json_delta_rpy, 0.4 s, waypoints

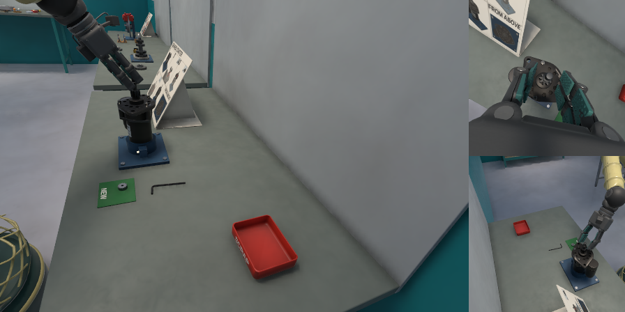R 723 -200 249, 55 8 -83, 15 -99 1, 46. Base. Camera 608 -959 464, 47 70 -53, 86 -50 9

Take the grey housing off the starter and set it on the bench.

{"arm": {"position": {"x": 22.2, "y": 2.9, "z": -32.6}, "grip": 0.32}, "base": {"forward": 0.1, "left": 0.0, "turn_left": 0.0}}
